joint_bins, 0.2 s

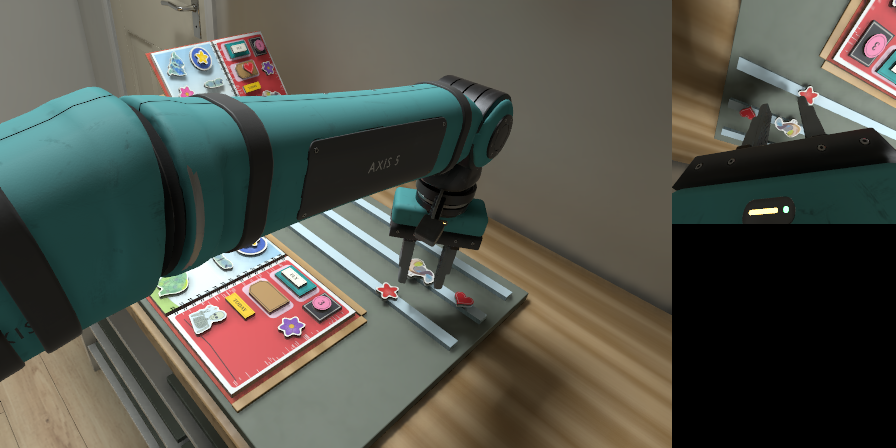R joints 0 13 86 0 81 -34, 793 -3 79, 0 1 -100, -55 83 1, 38. Camera 345 -199 492, 64 50 -59, 66 -74 9

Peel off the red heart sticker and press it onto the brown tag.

134 139 116 127 128 113 88
